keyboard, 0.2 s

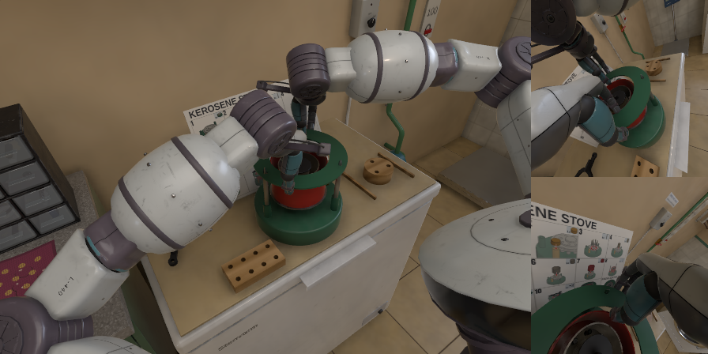R 81 492 742, 1 100 2, 25 -2 97, 38, tips 21 25 153, 34 83 155, 9 83 154. L 33 491 545, 1 100 2, -25 2 -97, 21, tips 22 -32 153, 22 -90 154, 8 -56 78. Camera 720, -4 66 75, 100 5 0

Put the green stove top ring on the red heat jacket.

R> f4 x15 L> f4 x15
